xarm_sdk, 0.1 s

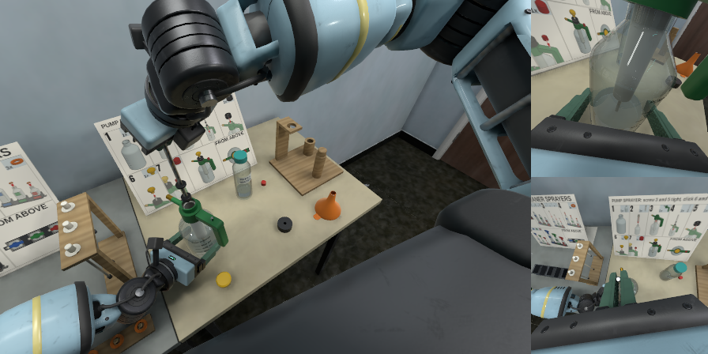R 494 0 1142, 56 30 -77, 49 -87 1, 6. L 494 3 804, 59 -72 -36, -77 -63 1, 91. Base. Head -24 47. Camera 147 -32 1383, 62 -28 -74, -41 -91 0
right.set_servo_cartesian([494.1, 0.4, 1142.4, 179.3, -39.7, 29.5])
right.set_gripper_position(46)
left.set_servo_cartesian([494.4, 3.5, 804.4, 178.9, -68.8, -49.6])
left.set_gripper_position(704)
base.move(0.0, 0.0, 0.0)
head.move(-24.2, 47.5)

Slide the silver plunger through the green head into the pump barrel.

right.set_servo_cartesian([494.0, 0.4, 1142.5, 179.3, -39.8, 29.5])
right.set_gripper_position(3)
left.set_gripper_position(653)
head.move(-24.1, 47.5)
